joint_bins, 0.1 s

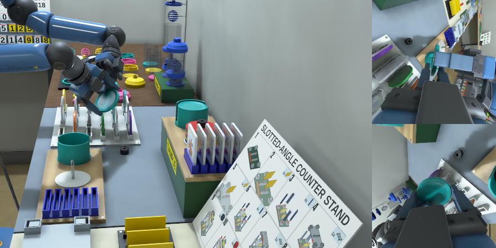R joints 4 -8 103 33 -62 41, 506 -136 154, 56 44 -70, -55 -44 -71, 84. L joints -18 22 62 52 -83 -28, 504 -102 165, -18 -77 -61, -56 -43 71, 22. Torso joints 833. Base. Camera 463 -1539 630, 19 91 -37, 98 -19 5

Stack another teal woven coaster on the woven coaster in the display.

129 128 128 128 128 127 200 129 128 130 128 126 128 59 128 128 128 128
